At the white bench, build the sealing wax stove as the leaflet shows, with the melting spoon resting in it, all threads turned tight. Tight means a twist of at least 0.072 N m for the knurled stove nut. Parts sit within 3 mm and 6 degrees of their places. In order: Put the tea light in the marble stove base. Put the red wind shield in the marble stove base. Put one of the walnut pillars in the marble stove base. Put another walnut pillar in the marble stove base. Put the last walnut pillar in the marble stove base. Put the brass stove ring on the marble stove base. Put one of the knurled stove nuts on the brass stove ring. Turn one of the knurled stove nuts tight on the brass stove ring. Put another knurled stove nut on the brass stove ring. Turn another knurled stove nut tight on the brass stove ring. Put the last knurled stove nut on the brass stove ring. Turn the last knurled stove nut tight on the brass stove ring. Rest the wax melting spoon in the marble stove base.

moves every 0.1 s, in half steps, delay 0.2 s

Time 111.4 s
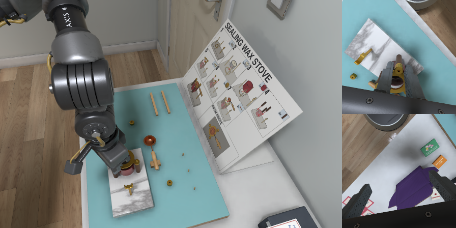C551 R489579214500600500527500596110e452488162 L468642318500600500422500563022e449544367

L500500500500384500500
L500500500500382500500e500500500
L498500501500384500500
L500500500500384500500
L499500498500382500500e499500503
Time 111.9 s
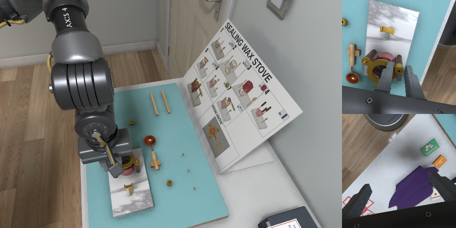C551 R489579214500600500527500596110e452488162 L468641317500600500406500465022e449544368

L500500500500384500500
L500498500500384500500
L500500500500384500500e500500500
L500500500500384500500
L500500500500384500500
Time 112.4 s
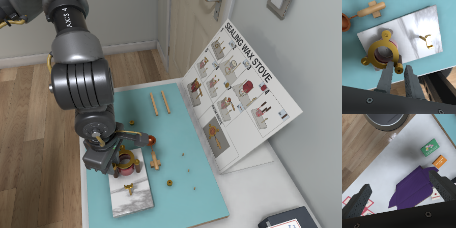C551 R489579214500600500527500596110e452488162 L468641317500600500482500402022e449545368

L500500500500384500500e500500500
L500500500500384500500
L500498500501384502500
L499498498501384502500e501500502
L499500498500386500500
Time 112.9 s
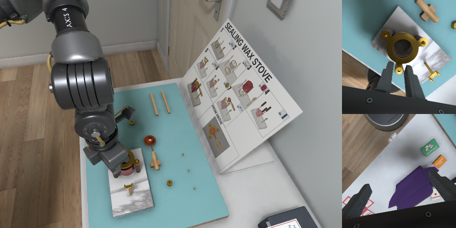C551 R489579214500600500527500596110e452488162 L468641318500600500575500434022e449545368

L500500500500398500500e501498497
L500500500500420500486
L500500500500482500500
L500500500500544500500
L500500500500588500500
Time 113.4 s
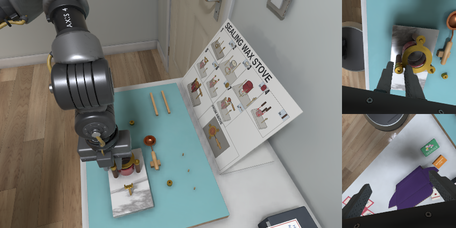C551 R489579214500600500527500596110e452488162 L468641318500600500598500520021e449545368

L500500500500606500500e500498500
L500500500500614500500
L500500500500614500500e501494497
L500500500500616500500
L500500500500614500500
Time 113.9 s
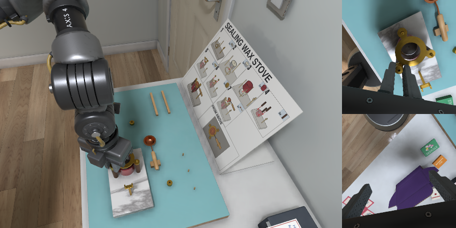C551 R489579214500600500527500596110e452488162 L468641317500600500588500453015e449545368

L500500500500614500500e500496500
L500500500500616500500
L500500500500614500500
L500500500500614500500e500498500
L500500500500616500500
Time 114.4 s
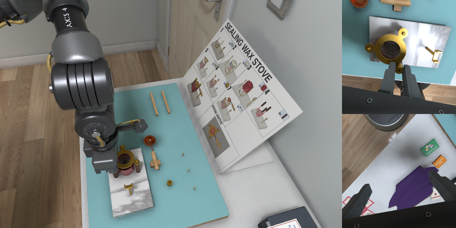C551 R489579214500600500527500596110e452488162 L468641318500600500506500400015e449544368

L500500500500616500500
L500500500500616500500e500498500
L500500500500612500500
L500500500500592500500
L499500498500570500500
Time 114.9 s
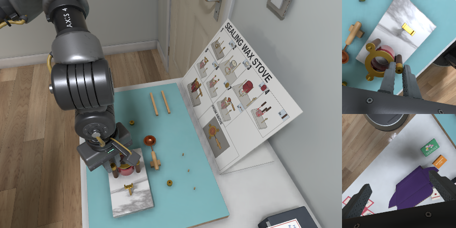C551 R489579214500600500527500596110e452488162 L468641318500600500418500443015e449544368

L500500500500550500500e500496500
L500500500500536500500
L500500500500524500500
L499500498500516500500
hold
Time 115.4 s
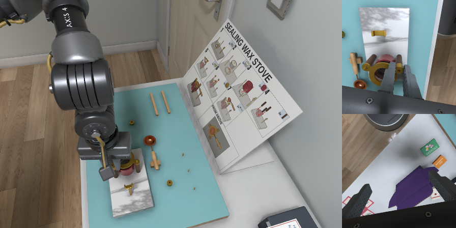C551 R489579214500600500527500596110e452488162 L468641318500600500400500500015e449544368

L500500500500504500500
hold
hold
hold
L500500500500522500500
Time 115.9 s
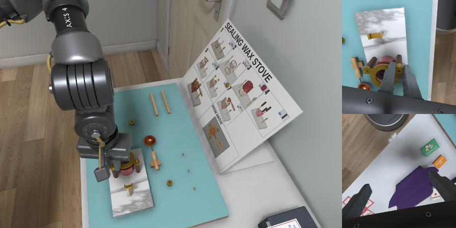C551 R489579214500600500527500596110e452488162 L468641317500600500400500505015e449544368

L500500500500544500500
L500500500500556500500
L500500500500554500500e501496497
L500500500500546500500
L500500500500534500500
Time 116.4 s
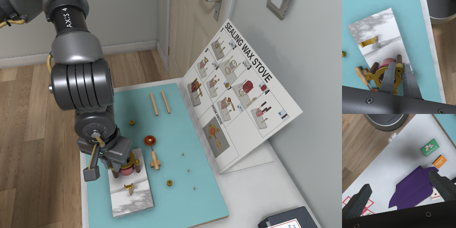C551 R489579214500600500527500596110e452488162 L468641318500600500406500534015e449544368

L499500498498524501500
L499500498500518500500
L500500500500510500500
hold
hold
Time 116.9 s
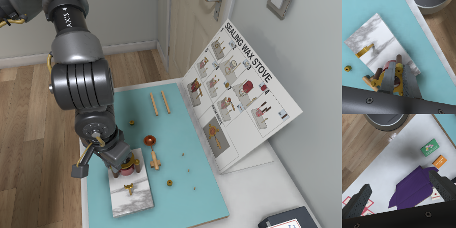C551 R489579214500600500527500596110e452488162 L468641317500600500418500557015e449544368

hold
L500500500500518500500
L500500500500534500500
L500500500500534500500
L500500500500526500500
L500500500500518500500
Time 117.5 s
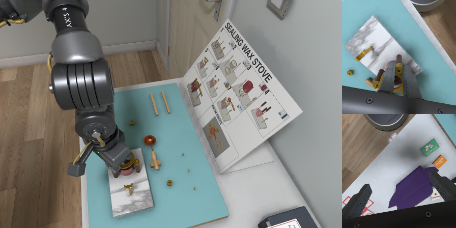C551 R489579214500600500527500596110e452488162 L468641318500600500425500566015e449544368

L499500498500512500500
L499500498500508500500
hold
hold
L500500500500524500500e501494497
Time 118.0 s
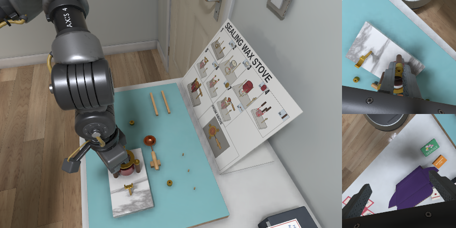C551 R489579214500600500527500596110e452488162 L468641318500600500435500576015e449544368

L500500500500544500510
L500500500500536500509
L500500500500516500500
hold
L500496500500498500500
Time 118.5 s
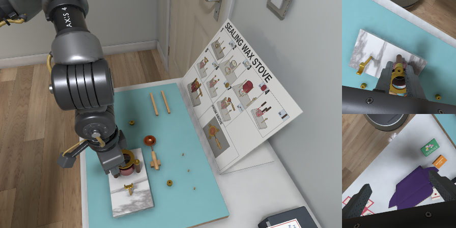C551 R489579214500600500527500596110e452488162 L468641317500600500453500588024e449544367

L502484499500480500500
L506474498500460500506
L522474498500434500500
L540482496500414500500e509486487
L552492496500402500500e516492480
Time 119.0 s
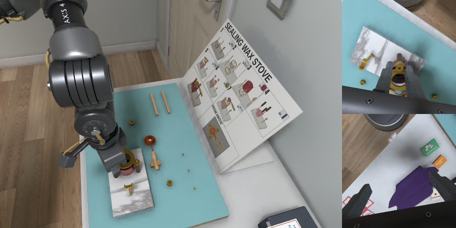C551 R489579214500600500527500596110e452488162 L469638317500600500438500578024e449541367

L555498494500398500500e521500477
L555500494500396500500e522508479
L556500495500396500500e522508479
L554500496500396500500e520508480
L556500495500396500500
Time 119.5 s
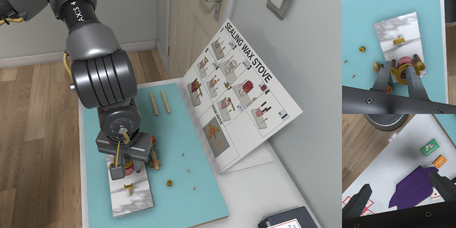C551 R489579214500600500527500596110e452488162 L483636316499600500400499502030e454541362

L556500495502398499500
L555500494502398499500
L553504495502398499500
L553510495499396498500
L545526496499396498500e520526480
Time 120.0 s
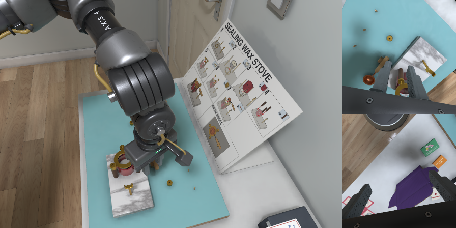C551 R489579214500600500527500596110e452488162 L495637315499600500430499428030e458544357

L534538498502400499500
L521540499502420499500
L509532499500446500500
L502518499500472500500
hold
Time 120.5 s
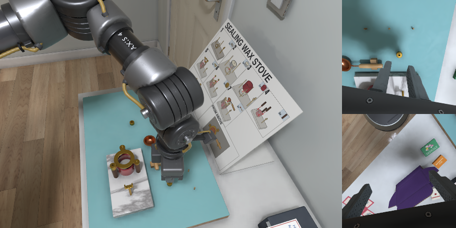C551 R489579214500600500527500596110e452488162 L506643314500600500509500400030e464552352

hold
hold
hold
L500512500
L498524501
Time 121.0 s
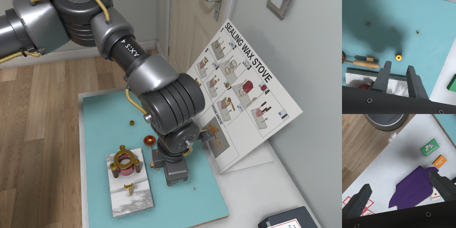C551 R489579214500600500527500596110e452488162 L506646314500600500521500402030e464554352

L498542501
L500550500
L500548500
L500540500
L499528498
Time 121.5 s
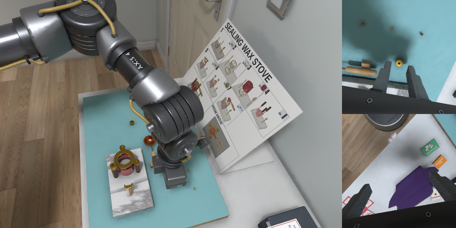C551 R489579214500600500527500596110e452488162 L506654314499600500521500402030e465559351

L500516500499500498479
L500508500
L500502500
hold
hold
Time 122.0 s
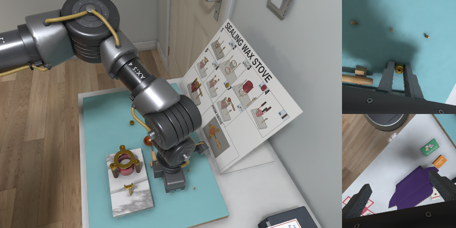C551 R489579214500600500527500596110e452488162 L506660314500600500521500402015e466563351

hold
L500496500500496500494
L500482500500482500500
L498466501500464500500
L496446500500434500500e492468510
L492434503501408502500e491450508
L490426506501394502500e488436507
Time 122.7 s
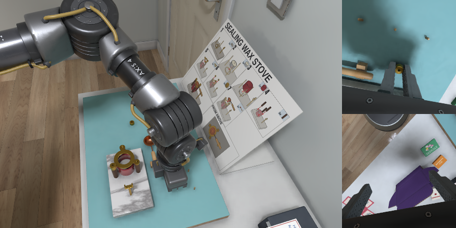C551 R489579214500600500527500596110e452488162 L506655314500600499538499408015e464560352

L482428509501390502500e483434511
L474432514500390500500e475442520
L463440521500390500500e468448527
L453450527498390501500e460458537
L445462530499390503500e458464538
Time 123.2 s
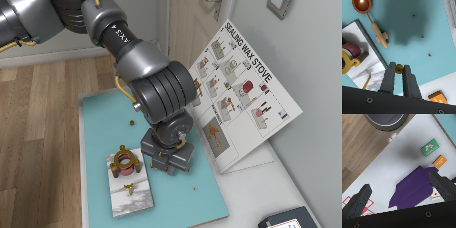C551 R489579214500600500527500596110e452488162 L502639316501600500594499467015e461547355

L439478534499390503500e454476543
L437490535501390502500e453490546
L434498534500390500500e451504550
L434500534498392501500e450510548
L435504536498392501500e447514550
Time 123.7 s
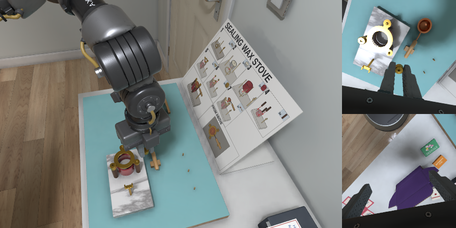C551 R489579214500600500527500596110e452488162 L487631325500600500574500567015e447540368

L439508534499398503500e453516542
L458514524501426502500
L479518511500458500500
L492514503500482500500
hold
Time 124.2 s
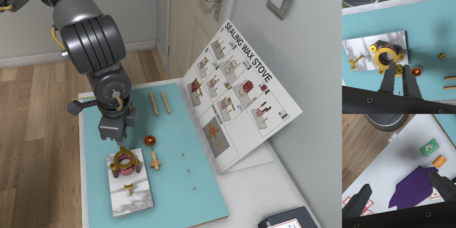C551 R488579214500600500527500596110e452488162 L473633333500600500503500600015e437544377

hold
L500500500
hold
L500502500
L500506500
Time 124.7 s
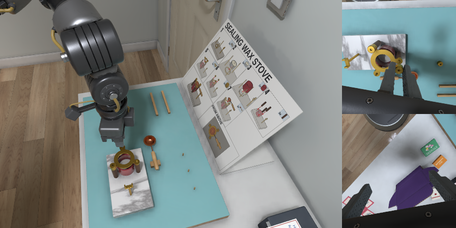C551 R489579214500600500527500596110e452488162 L472634333500600500498500600015e437545378

L499510498
L499510498
L500510500
L500510500
L500512500
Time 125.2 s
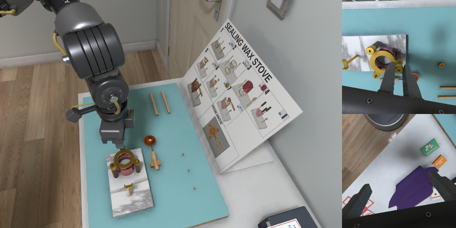C551 R489579214500600500527500596110e452488162 L472636332500600500498500600015e437546378

L500512500
L500510500
L500510500
L500510500
L499510498
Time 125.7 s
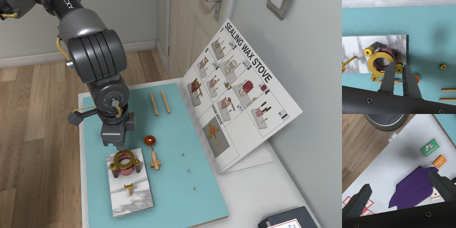C551 R489579214500600500527500596110e452488162 L472639333500600500498500600015e438547377

L499508498
hold
hold
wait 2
L499500498500532500500
L499500498500566500500e502494496
